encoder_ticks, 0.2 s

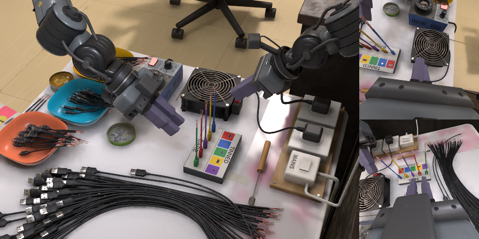R joints 20 31 -48 83 -45 -3 19, 438 -36 92, 16 77 -62, 98 -20 0, 16. L joints 23 45 -65 99 -48 -6 -164, 299 82 75, -10 -66 -74, -99 15 0, 0. Torso joints 338. Base. Camera 1107 116 780, -70 -15 -70, -19 98 -2
2278,2405,1498,2995,1538,2011,2262,16,2304,2561,1312,3175,1504,1985,179,0,338,0,0,2048

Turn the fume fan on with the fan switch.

2278,2405,1498,2995,1538,2011,2261,16,2302,2551,1306,3153,1512,1989,165,0,338,0,0,2048
